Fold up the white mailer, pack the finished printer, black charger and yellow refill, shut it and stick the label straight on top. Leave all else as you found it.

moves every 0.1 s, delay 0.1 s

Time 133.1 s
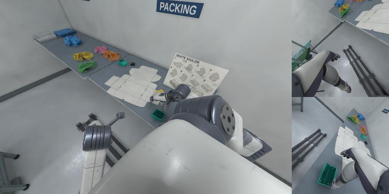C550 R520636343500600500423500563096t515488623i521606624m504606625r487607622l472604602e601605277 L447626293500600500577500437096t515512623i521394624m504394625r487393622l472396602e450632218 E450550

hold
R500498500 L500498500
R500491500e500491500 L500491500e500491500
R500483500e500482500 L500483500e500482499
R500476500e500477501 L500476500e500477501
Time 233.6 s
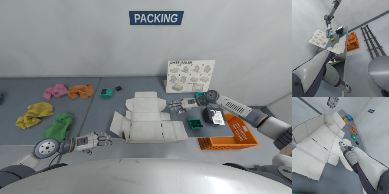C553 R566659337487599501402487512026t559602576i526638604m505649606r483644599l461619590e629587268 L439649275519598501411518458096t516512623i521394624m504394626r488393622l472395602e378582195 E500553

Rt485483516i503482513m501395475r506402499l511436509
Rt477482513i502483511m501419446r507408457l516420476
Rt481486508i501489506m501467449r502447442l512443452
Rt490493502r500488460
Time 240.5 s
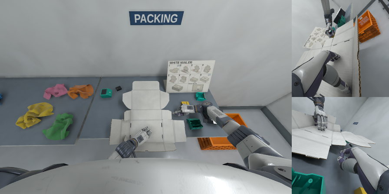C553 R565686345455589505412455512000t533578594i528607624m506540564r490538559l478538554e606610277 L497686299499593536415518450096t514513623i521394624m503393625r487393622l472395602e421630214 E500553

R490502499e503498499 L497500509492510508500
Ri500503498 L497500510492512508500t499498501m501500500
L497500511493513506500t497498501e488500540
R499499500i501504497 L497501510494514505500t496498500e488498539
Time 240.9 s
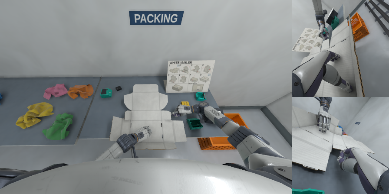C553 R562687344457590505411457511000t533578594i528606624m506540564r490538559l478538554e607610276 L496686302493596526408503462096t519512623i521394624m504394625r487393622l472395602e415631229 E500553

Ri501505496 L497502509494515503500e487495539
R500499500500500499500i501506496 L498503509494516500500t498500500e487493538
R501497501498499495500i501505496 L497506509495516498500t499501500
R500495502497498491500i501504496 L497508508496514496500m500498500
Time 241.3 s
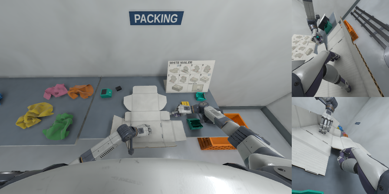C553 R562687344458591504410458511000t533578594i529608622m506540564r490538559l478538554e607609277 L495686306496598520401500483096t516510623i521394624m504396625r487393622l472395602e410628244 E500553

R500496502498498492500i501504496 L498507506497508498500
Ri500501497 L498507503498503500500t499500500m501496500
Ri500503498 Lt497499500m500499500
Ri500502499
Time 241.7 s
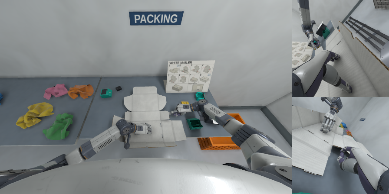C553 R562686345466594502407466509000t533578594i529610618m506540564r490538559l478538554e609607278 L495687307501598518400502492096t518514623i521394624m504394625r487393622l472395602e408627249 E500553

Ri500502500 Lt496498500
Lt495498500
R499498500499501499500i500501501
R492488497495503497500 Lt494497501i500501500m500499501
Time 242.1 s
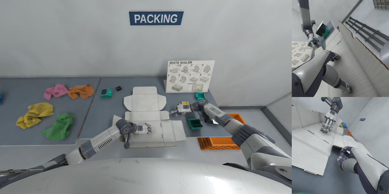C553 R562685344466594501407466510000t533578594i529611619m506540564r490538559l478538554e610607277 L495686307501598517400502492096t517514622i521394624m504394625r487393622l472395602e408627249 E500553

R484478494491505495500
R476475490488508497500i500500501 L498506501t495496501
R472480487487511500500
R468489488487513503500i500500501e507496495 Lt497496501
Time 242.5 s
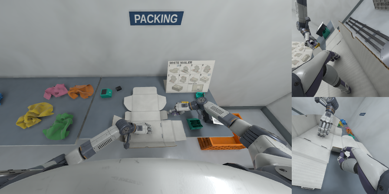C553 R554676340470595491407473525000t533578594i529610621m506540564r490538559l478538554e616602274 L495686307501598518400503492096t514513623i521394624m504393625r487393622l472395602e408627249 E500553

R466497492488512505500i500500501 Li500501501
R469503497490510504500
R472506500493508503500i500502500 Lt498495501i500501500
R477509502495505503500 Lm500501501
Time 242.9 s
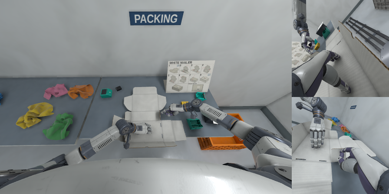C553 R541676337463591482414473542000t533578594i529609622m506540564r490538559l478538554e615604274 L495686307501598518400503492096t514513623i521395624m504393625r487393622l472395602e408627249 E500553

R483511503496504502500 Lm500501500
R490508503i501503499 Lt499495501i500503501
R499503501 Li500505502
R514495497499502501500i501503499 Lt499494501i500506502
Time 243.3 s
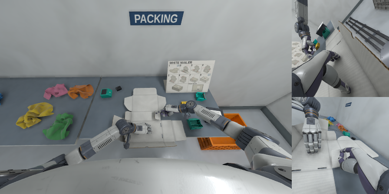C553 R536679337460590480416473546000t533578594i529611621m506540564r490538559l478538554e611607275 L495686307501598518400502492096t514514622i521395624m504393625r487393622l472395602e408627249 E500553

R529489493497503502500 Lt499493502
R542486493496503502500i500501499e523483486 Lm500502501
R548485495495503502500e523481487 Lt499492502i500506501
R547487488494504502500i500498500e523482482 Lt500493502
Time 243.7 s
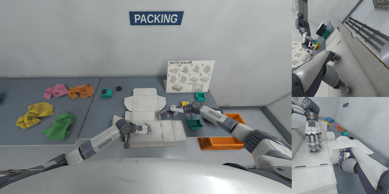C553 R549674335458588479418473551000t533578594i529613620m506540564r490538559l478538554e620601269 L495687307501598517400503493096t514514622i521397625m504393625r487393622l472395602e408627249 E500553

R539491477494504502500i499496501e523483476 Lt500494501i500507502
R527495463495505502500e524481469 Li499510503
R517497452495505502500 Li499511503
R510499447495505502500 Li500509502
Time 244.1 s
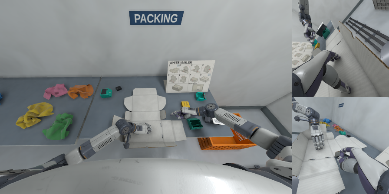C553 R563670323454585475423475558000t533578594i529610621m506540564r490538559l478538554e630593257 L495686307501598517400503493096t514513622i521398625m504393625r487393622l472395602e408627249 E500553

R508500446496505503500
R508502446495506503500
R508504447494506503500 Li500509502
R508508447494506503500e507485470 Lm500501500
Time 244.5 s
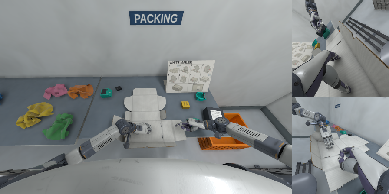C553 R567670300449582474429477566000t533578594i528610621m506540564r490538559l478538554e637583243 L495686307501598517400503493096t514512622i521399625m504394626r487393622l472395602e408627249 E500553

R506511448494506503500e502493467 Lt501495501i500510502
R504517449493506504500e497503464
R501522451492506505500e491513461
R493529462493505505500e482528463 Li500511502m500499499
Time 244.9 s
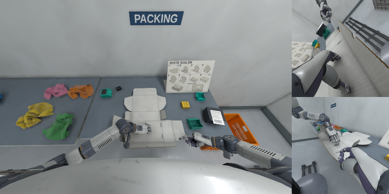C553 R569675278442576471436479574000t533578594i528610621m506540564r490538559l478538554e636584228 L495686307501598517400503493096t514512622i521399625m504395626r487393622l472395602e408627249 E500553

R485531474493503506500e475538469
R479523491495500505500e477536484 Lm500499500
R479512503496498504500e485525499 Lt502495501
R486504507
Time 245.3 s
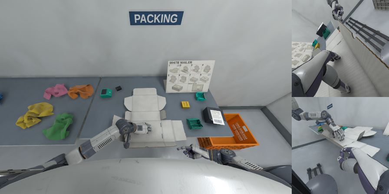C553 R563685269436569467440481578000t533578594i528610621m506540564r490538559l478538554e627597220 L495686307502598518400503493096t514512622i521400626m504394625r487393622l472395602e408627249 E500553

Li500511502
R499500501500499500500
hold
hold
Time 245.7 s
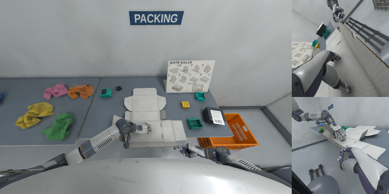C553 R560685270435568465439481577000t533578594i528610621m506540564r490538559l478538554e627598221 L495686307502598518400503493096t515512622i521400626m504394625r487393622l472395602e408627249 E500553

hold
hold
Lt502495502
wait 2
Lt503495501i500510502
Lt503496501
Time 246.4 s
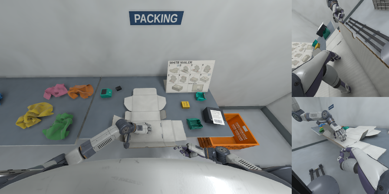C553 R560685270435568465439481577000t533578594i528610621m506540564r490538559l478538554e627598221 L495686307502598518400503493096t515512622i521401626m504394625r487393622l472395602e408627249 E500553

hold
Li500509502
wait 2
Li501508502
hold
Li500507501
Li500506501
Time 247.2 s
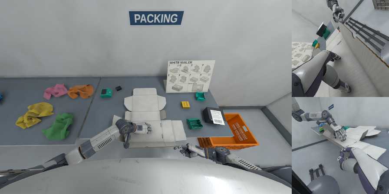C553 R560685270435568465439481577000t533578594i528610621m506540564r490538559l478538554e627598221 L495686307502598518400503493096t515511623i521401626m504394625r487393622l472395602e408627249 E500553

hold
Li500505501
Li500506501
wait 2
Li500508502
R500496506499501500500
R498490517498503500500
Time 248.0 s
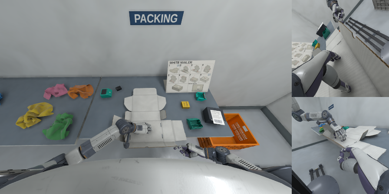C553 R560685270435568465439481577000t533578594i528610621m506540564r490538559l478538554e627598221 L495686307502598518400503493096t515511623i521400626m504394625r487393622l472395602e408627249 E500553

R495484527498504500500 Li500507501
R492482531497504501500 Li500506501
R485483530497504502500
R476486527497505503500
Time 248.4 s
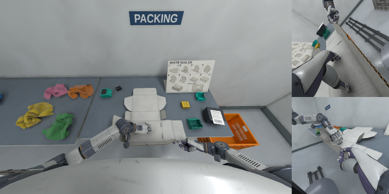C553 R557678282433566467444483581000t533578594i528608622m506540564r490538559l478538554e629597226 L495686307502598518400503493096t515511623i521400626m504394625r487393622l472395602e408627249 E500553

R466490519497505504500i501502500
R460494509496505505500e490514505 Li500507502
R461498501496506505500i502503499e489514501
R468501497497505505500 Li500508502
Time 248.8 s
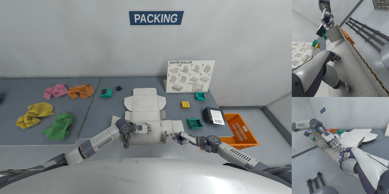C553 R541675286426560469451485586000t533578594i529610622m506540564r490538559l478538554e625603228 L495686307502598518400503493096t515511623i521400626m504394625r487393622l472395602e408627249 E500553

R475503494498504504500i501503499 Li500507501
R479505491498503503500i501501499 Li500506501
R485505492
R493503496
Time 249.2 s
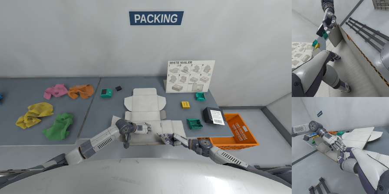C553 R533676283422555470456485588000t533578594i530612621m506540564r490538559l478538554e621607225 L495686307502598518400503493096t515511623i521400626m504394625r487393622l472395602e408627249 E500553

R499501500500500500500i500499500
hold
Ri499499501
Ri499499501
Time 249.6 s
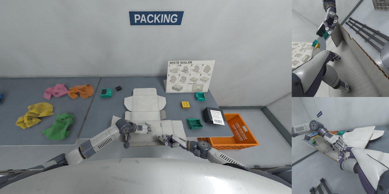C553 R532676283422555471456485588000t533578594i530611620m506540564r490538559l478538554e620608224 L495686307502598518400503493096t515511623i521400626m504394625r487393622l472395602e408627249 E500553

hold
Ri499498501 Lt503497500
R500501502
hold
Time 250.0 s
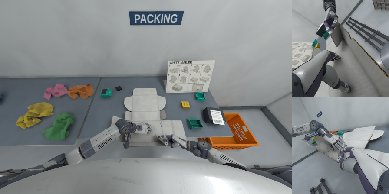C553 R532676283422555471456485588000t533578594i529610621m506540564r490538559l478538554e620608224 L495686307502598518400503493096t515511622i521400626m504394625r487393622l472395602e408627249 E500553

Lt503496501
Lt504496502i500507502
Lt503496502
Lt503496501i500507501
Li500505501
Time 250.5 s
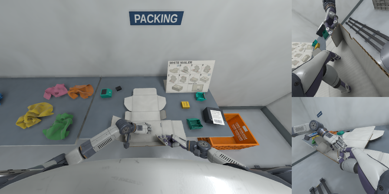C553 R532677283422555471456485588000t533578594i529610622m506540564r490538559l478538554e620608225 L495686307502598518400503493096t515512623i521401626m504394625r487393622l472395602e408627249 E500553

Lt503497500
Lt503496501i500504501
Lt503497500
hold
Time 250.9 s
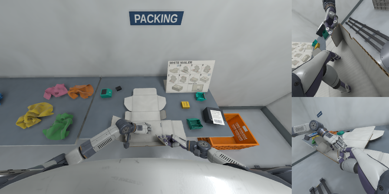C553 R532677283422555471456485588000t533578594i529610622m506540564r490538559l478538554e620608225 L495686307501598518400503493096t515511622i521400626m504394625r487393622l472395602e408627249 E500553

hold
hold
Li500504501
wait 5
Ri501500500
R504500503499501501500
R517498509497502504500 Li500503501
R530497511495504508500
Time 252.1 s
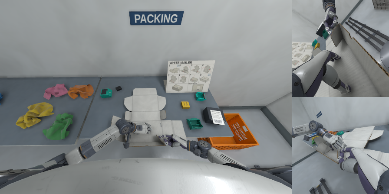C553 R535676285420553471458485589000t533578594i529610621m506540564r490538559l478538554e621608224 L495686307501598518400502493096t515511622i521399626m504394625r487393622l472395602e408627249 E500553

R539500503493507511500e493502482
R540505490493509513500i499500500e483508469 Li500502500
R534510478493510514500e474513465
R526517474493510515500e467518470 Li500500499
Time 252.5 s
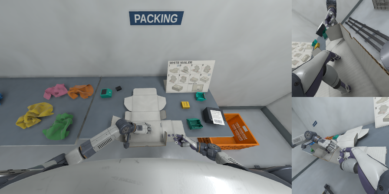C553 R550677282409535477471488595000t533578594i529610621m506540564r490538559l478538554e615610214 L495686307501598518400502493096t515511622i521399625m504394625r487393622l472395602e408627249 E500553

R518527472493510515500e460525479 Li500501500
R509534476494509515500e457529493 Li500504501
R502536485495509516500e455533509 Li500505502
R497534495496509515500e458533523 Li500506502
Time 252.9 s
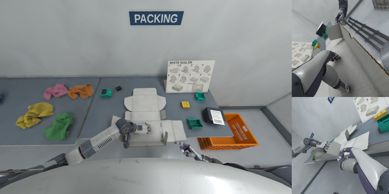C553 R555688273401512488487492599000t533578594i529610621m506540564r490538559l478538554e598621210 L495686308501598518400502493096t515511622i521399625m504394625r487393622l472395602e408627250 E500553

R494530504497507511500e467527534
R492523513499504507500e477520537 Li500504501
R492512522500502504500
R493498524
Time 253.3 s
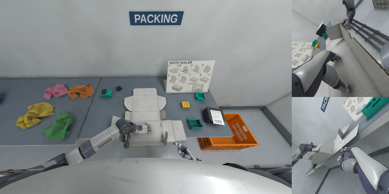C553 R553697277400500496496493600000t533578594i529610621m506540564r490538559l478538554e587630223 L495686307501598518400502493096t515511622i521399626m504394625r487393622l472395602e408627249 E500553

R496478518 Li500503501
R495465511500499498500 Li500503500
R489461508503497497500
R483465510506495495500i503502499e514487480 Li500502500
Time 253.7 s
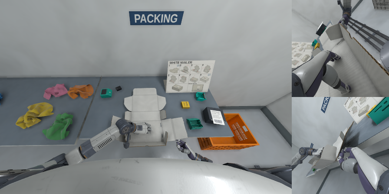C553 R549685282400502494494492599000t533578594i526608622m506540564r490538559l478538554e590626213 L495686308501598518400502493096t515511622i520399625m504394625r487393622l472395602e408627250 E500553

R480474511508492492500 Li500504502
R480485510509490490500i504502499 Li500506502
R482493510510489489500
R484498509510488488500 Li500504501
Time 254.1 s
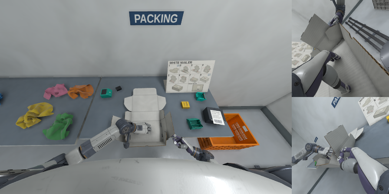C553 R541678286404519480477480595000t533578594i530610621m506540564r490538559l478538554e595624212 L495686308501598518400502493096t515511622i520400626m504394625r487393622l472395602e408627249 E500553

R486500509510488489500
R488501508508490491500 Li500503501
R493501505505494495500 Li501503500
Ri500501500 Li501502500
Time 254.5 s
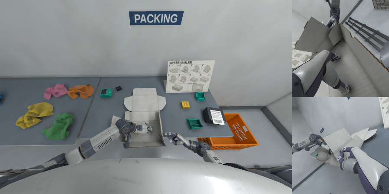C553 R537679288409531472464474590000t533578594i530610621m506540564r490538559l478538554e598624217 L495686307501598518400502493096t515511622i520400626m504394625r487393622l472395602e408627249 E500553

hold
Li500504501
Li500505502
Ri500501499 Li500506502
Li501504501
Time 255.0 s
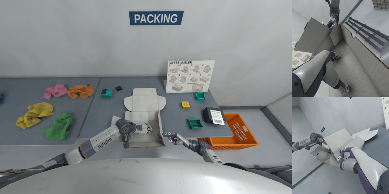C553 R537679288409531472464474589000t533578594i530610621m506540564r490538559l478538554e598624217 L495686308501598518400502493096t516511622i521400626m504394625r487393622l472395602e408627249 E500553

Ri499501499
Li501502500
hold
Ri499500500 Li501503501
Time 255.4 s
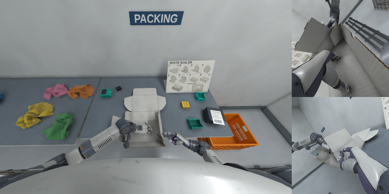C553 R537679288409531472463474589000t533578594i529610621m506540564r490538559l478538554e598624217 L495686308501598518400502493096t516511622i521399625m504394625r487393622l472395602e408627249 E500553

Ri499499501 Li500505502
Li500506502
R499501501 Li500504501
Ri499500500 Li501503500
